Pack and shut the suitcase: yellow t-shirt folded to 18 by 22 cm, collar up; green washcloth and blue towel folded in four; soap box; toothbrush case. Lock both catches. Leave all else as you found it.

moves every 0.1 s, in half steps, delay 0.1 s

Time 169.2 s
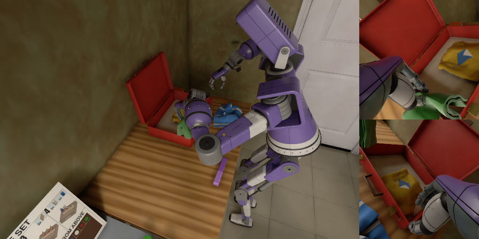C542 R555701546501600500400501495037t515521624i521572625m504573625r488573621e645630576 L499696469501600500568499427003t512468625i527452625m505448627r488452622e522655376

hold
hold
hold
L484500518500492500500
L466500538500482500500
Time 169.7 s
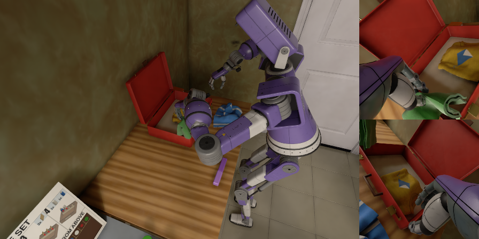C542 R555701546501600500400501495037t515521624i521572625m504573625r488573621e645630576 L499696470501600500568499427003t512468625i527452625m505448627r488452622e521655378

L457502551500476500500
L456504549501472502500
L461506541499470503500
L468512531499470503500
L476526519501478502500
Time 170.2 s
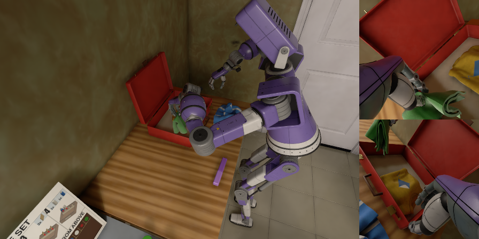C542 R555701546501600500400501495037t515521624i521572625m504573625r488573621e645630576 L488697482500600500584500446002t510467625i526453625m505447627r488452622e516658394

L483546512500488500500m500512494
L487560506500494500500e507522510
L491570504500494500500e509526507
L494568502501494502500e511528504
L498562501501496502500
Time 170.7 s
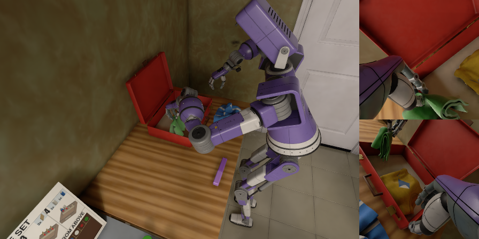C542 R555701546501600500400501495037t515521624i521572625m504573625r488573621e645630576 L485710483500600500588500453002t510467625i526453625m504448627r488452622e518664397

L500538500
L500514500500498500500
hold
hold
hold
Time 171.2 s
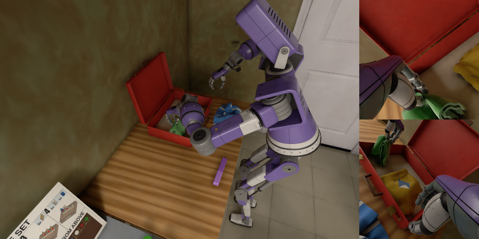C542 R555701546501600500400501495037t515521624i521572625m504573625r488573621e645630576 L485717484500600500589500455002t510467625i526453625m504448627r488452622e519667398

hold
hold
hold
hold
hold
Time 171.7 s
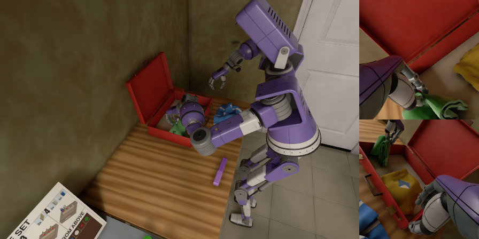C542 R555701546501600500400501495037t515521624i521572625m504573625r488573621e645630576 L485717484500600500589500455002t510467625i526453625m504448627r488452622e519667397

hold
hold
hold
hold
L518500507500498500500
